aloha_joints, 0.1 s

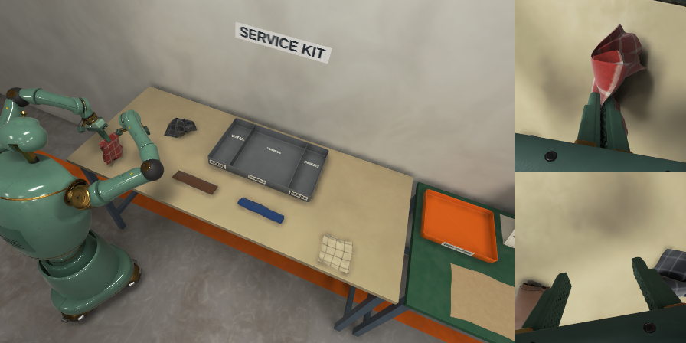R joints 148 55 -108 113 -110 106 -113, 526 -261 153, 26 0 -97, 69 70 18, 70. L joints 138 16 -99 100 143 -76 99, 476 -54 138, 1 -36 -93, 3 93 -36, 3. Torso joints 157. Base. Camera -287 -1095 1287, 60 17 -78, 35 -93 7
[2.410, 0.284, -1.729, 1.742, 2.500, -1.324, 1.722, 0.03, 2.577, 0.964, -1.878, 1.981, -1.916, 1.849, -1.965, 0.64, 0.157, 0.000, 0.000, 0.000]

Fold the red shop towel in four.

[2.410, 0.285, -1.729, 1.743, 2.500, -1.323, 1.722, 0.00, 2.577, 0.964, -1.878, 1.981, -1.916, 1.848, -1.964, 0.64, 0.157, 0.000, 0.000, 0.000]
